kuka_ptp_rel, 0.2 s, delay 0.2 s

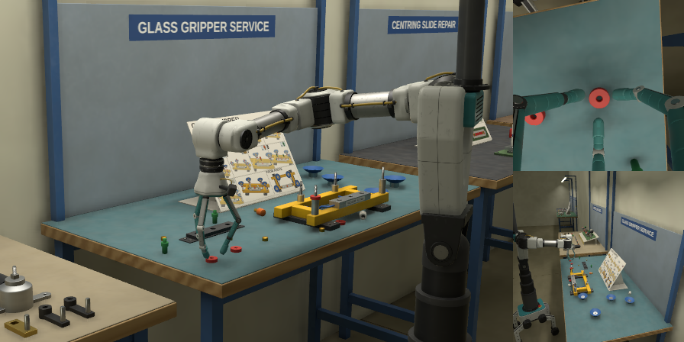R joints 84 16 -94 96 82 -85 48, 562 51 28, 0 0 -100, 84 54 0, 41, tips 0 -26 199, 23 14 200, -23 13 200. Torso joints 381. Base. Camera -242 1658 618, 38 -90 -21, -92 -40 2

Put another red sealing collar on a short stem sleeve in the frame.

PTP_REL {A1 -0.26, A2 -0.20, A3 0.00, A4 -0.30, A5 -0.15, A6 -0.10, A7 -0.07}
GRIP(40.2)
SET_torso({t1 1.2})
